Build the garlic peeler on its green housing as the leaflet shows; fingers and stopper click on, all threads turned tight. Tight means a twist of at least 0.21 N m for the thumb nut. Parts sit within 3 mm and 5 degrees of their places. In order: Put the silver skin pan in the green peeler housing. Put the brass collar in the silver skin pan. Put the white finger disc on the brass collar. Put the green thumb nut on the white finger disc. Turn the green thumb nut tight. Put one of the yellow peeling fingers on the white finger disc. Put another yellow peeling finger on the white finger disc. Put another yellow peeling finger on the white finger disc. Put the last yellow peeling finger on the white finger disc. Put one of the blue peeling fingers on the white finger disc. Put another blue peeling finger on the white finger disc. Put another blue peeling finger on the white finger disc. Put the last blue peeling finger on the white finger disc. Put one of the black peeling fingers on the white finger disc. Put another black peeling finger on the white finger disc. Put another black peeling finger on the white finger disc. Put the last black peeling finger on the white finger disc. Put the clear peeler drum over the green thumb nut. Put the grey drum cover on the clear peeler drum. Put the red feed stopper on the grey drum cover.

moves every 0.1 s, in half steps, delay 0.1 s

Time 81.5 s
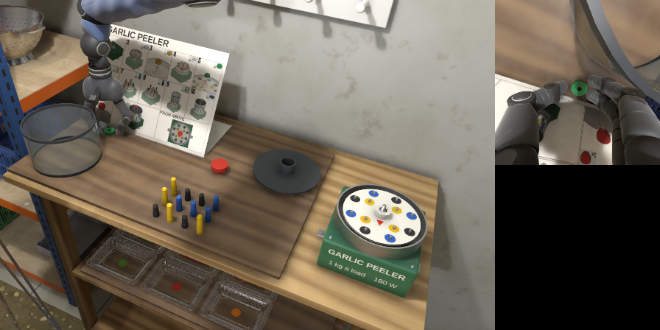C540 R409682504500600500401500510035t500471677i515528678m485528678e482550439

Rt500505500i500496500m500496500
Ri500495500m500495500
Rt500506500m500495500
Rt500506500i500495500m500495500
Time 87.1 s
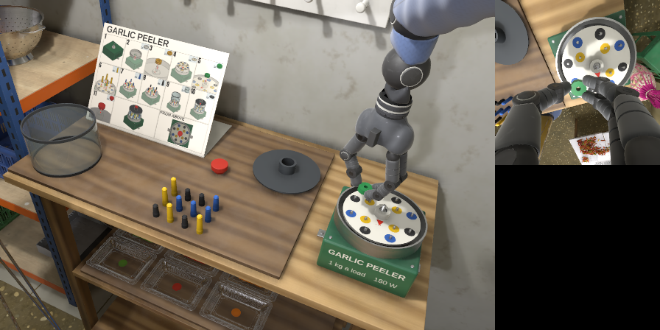C540 R575640407500600500574500433018t500478677i515518678m485519678e553500316

R536518479501474498500
R515522490500482500500
R502518496498490499500
R496510500
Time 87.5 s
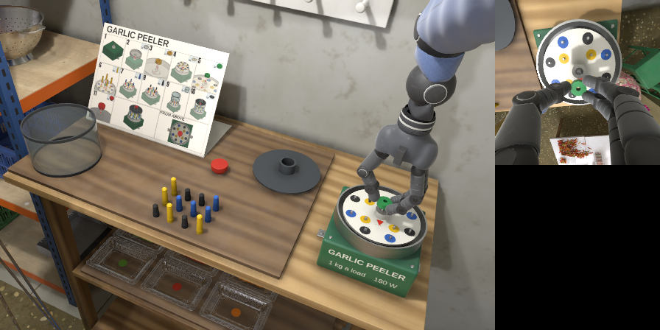C540 R582645403499600500585501447018t500478677i515518678m485519678e553501314

hold
hold
hold
R497496501
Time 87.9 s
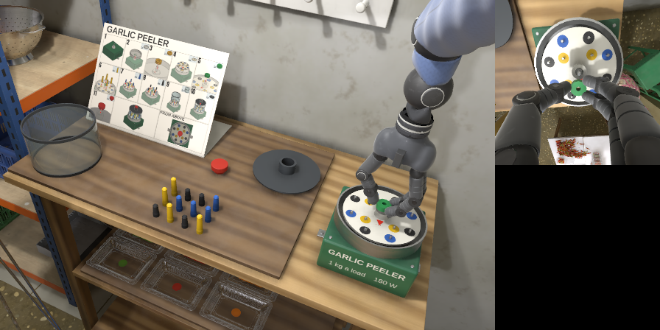C540 R582646402500600500585500447018t500478677i515518678m485519678e553502315

hold
R496496503
R495496504
hold
hold
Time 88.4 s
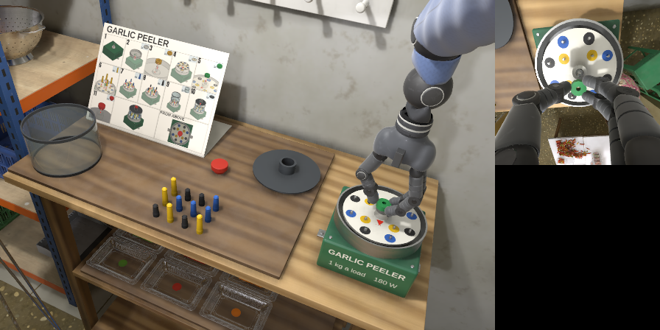C540 R582646403500600500585500447018t500478677i515518678m485519678e553502315

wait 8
R496496498
hold
hold
hold
